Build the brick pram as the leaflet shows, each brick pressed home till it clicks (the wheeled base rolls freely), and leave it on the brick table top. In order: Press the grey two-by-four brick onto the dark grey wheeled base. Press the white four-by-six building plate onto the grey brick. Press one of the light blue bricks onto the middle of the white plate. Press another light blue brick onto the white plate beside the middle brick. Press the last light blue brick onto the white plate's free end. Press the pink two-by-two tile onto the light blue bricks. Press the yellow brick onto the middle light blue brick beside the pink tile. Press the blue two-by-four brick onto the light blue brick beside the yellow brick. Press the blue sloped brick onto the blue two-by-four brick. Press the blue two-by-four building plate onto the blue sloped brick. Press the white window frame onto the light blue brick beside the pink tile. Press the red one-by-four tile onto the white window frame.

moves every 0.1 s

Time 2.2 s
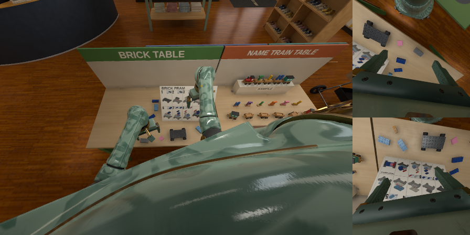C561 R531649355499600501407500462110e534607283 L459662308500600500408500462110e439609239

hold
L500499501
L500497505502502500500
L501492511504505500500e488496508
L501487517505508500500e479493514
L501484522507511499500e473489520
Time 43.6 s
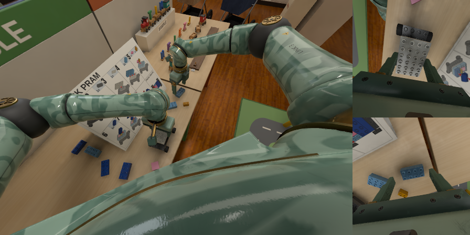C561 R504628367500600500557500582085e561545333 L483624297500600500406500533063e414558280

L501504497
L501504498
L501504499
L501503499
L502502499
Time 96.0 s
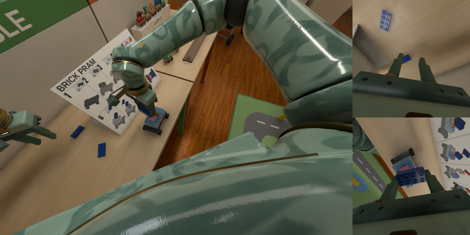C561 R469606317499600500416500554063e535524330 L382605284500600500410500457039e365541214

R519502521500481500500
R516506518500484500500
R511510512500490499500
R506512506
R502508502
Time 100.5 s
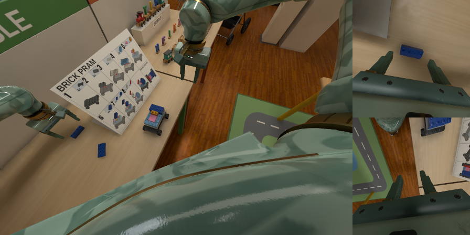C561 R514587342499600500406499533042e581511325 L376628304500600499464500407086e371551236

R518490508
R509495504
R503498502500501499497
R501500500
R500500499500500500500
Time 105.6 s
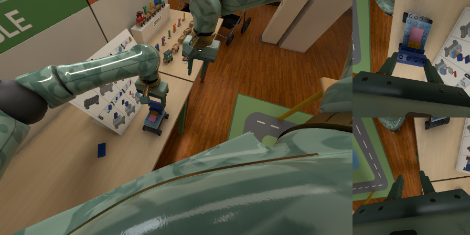C561 R519585344500600500406500534039e585511323 L477610325500600500406500533063e418549283

L499503500
hold
hold
L499502499
L499504498
L499506497500501500500
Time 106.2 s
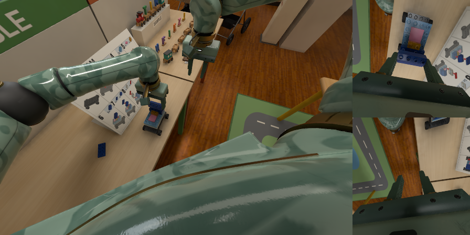C561 R519585344500600500406500534039e585511323 L477612325500600500406500533063e418550283

L500506498
L500505498e500508498
L500504499
L499502500
L498502500
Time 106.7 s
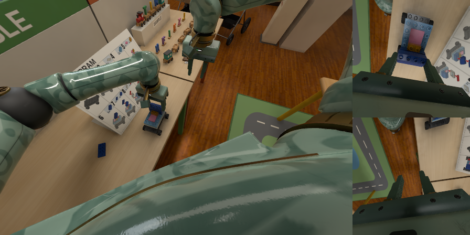C561 R519585344500600500406500534039e585511323 L477614324500600500406500534063e418553283

L498503500
L500504499
L500504499
hold
hold
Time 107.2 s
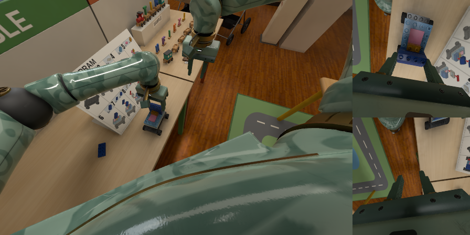C561 R519585344500600500406500534039e585511324 L477614325500600500406500534063e418553283

L500507499
L500510499
L500512499499500500500
L500514499
hold
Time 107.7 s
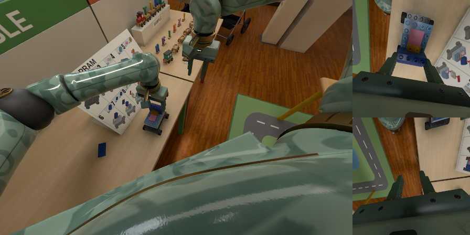C561 R519585345500600500406500534039e585511324 L477615325500600501406500534063e418554283

hold
hold
hold
L500506499
L500501499499500500515
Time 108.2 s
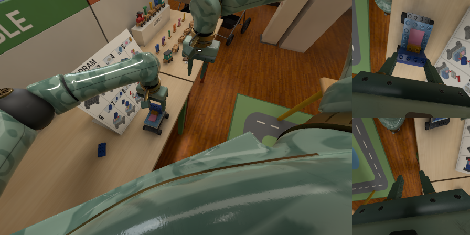C561 R519585345500600500406500534039e585511324 L477615325500600500406500534063e418554283

L500500500
hold
hold
L501498499
L500493499
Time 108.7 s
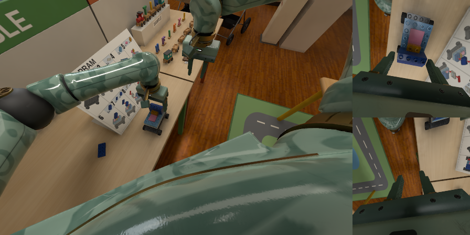C561 R519585344500600500406500534039e585511323 L477615325500600500406501534078e418554283

L500487499
L498478498
L494472496500501500500
L483478488500507500500
L471488480500513500503
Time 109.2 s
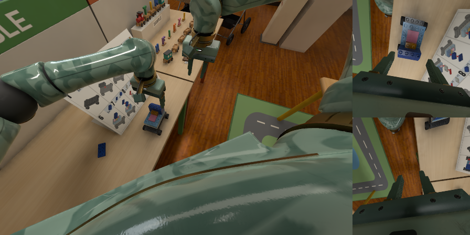C561 R519585344500600500406500534039e585511323 L474605322500600500407500538078e413547282

L463495475499517500500
L460499473499518500500
L459501472499518500500e460508472
L459501471499518500500e462509469
L459502471499519500500
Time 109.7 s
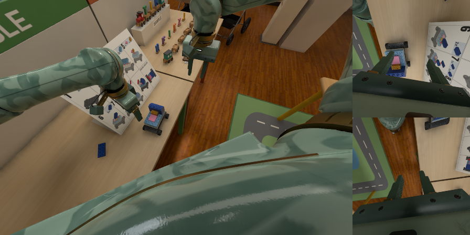C561 R519585344500600500406500534039e585511323 L453603309501600500424501565081e392549269

L459502471500519501503
L459502471499518501500
L459501472499518500503
L461503473499518500500
L463506474499518500500
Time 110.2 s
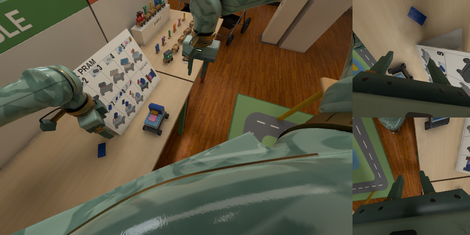C561 R519585344500600500406500534039e585511323 L432604294501600500449500586085e376551248

L467511477499518501500
L471517480500517501500
L476525484500512500500
L480533486500506500500e497519472
L486538490500503500500
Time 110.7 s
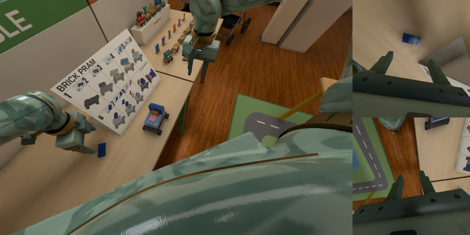C561 R519585344500600500406500534039e585511323 L417615285500600500472500596085e370557230

L492538494
L496530497
L499519499
L500508500
L501502500
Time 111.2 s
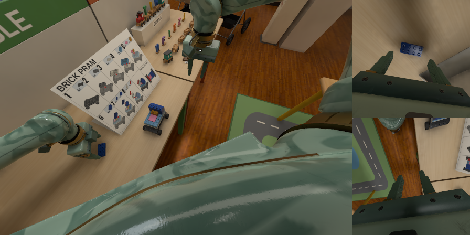C561 R519585344500600500406500534039e585511323 L415629283500600500473500596085e371563226

hold
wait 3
L500504499
L500510499
L500518499
L500523498
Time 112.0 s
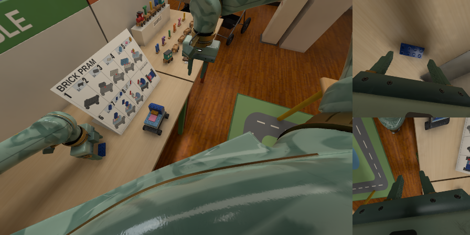C561 R519585344500600500406500534039e585511323 L415633283500600500473500596085e372565226

L500520499
L500514499
L500507499
hold
hold
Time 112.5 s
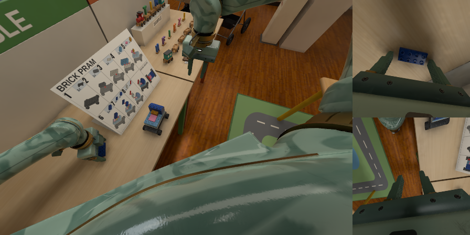C561 R519585344500600500406500534039e585511323 L415640282500600500473500596085e373568225

L500499500500500500460
L500499500500500500460
L500500500500500500460
L500500500500500500490
L501499500500500500490
L501495500500500500490
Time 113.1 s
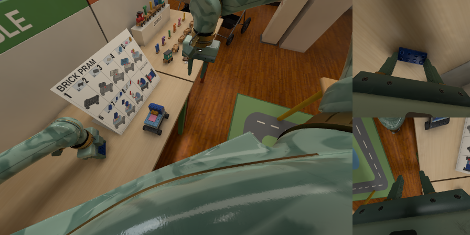C561 R519585344500600500406500534039e585511323 L415640282500600500473500596063e373568225

L500488500
L500478500
L500469499
L500463499
L500460500
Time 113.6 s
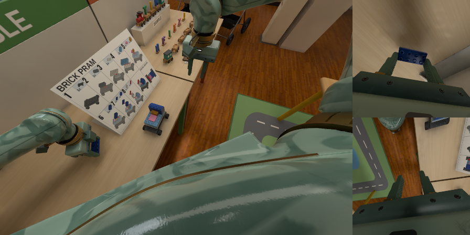C561 R519585344500600500406500534039e585511323 L415625282500600500473500596063e371562226

L500456500
L500452500
L501451500
L500451500
L500455499
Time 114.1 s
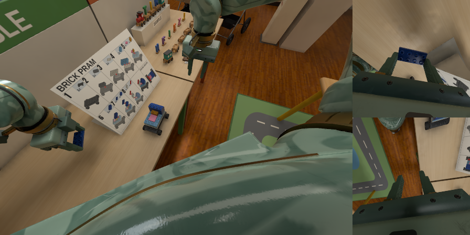C561 R519585344500600500406500534039e585511323 L415600283500600500473500596063e368550227

L500462499
L500473500
L500483500
L500492500
hold
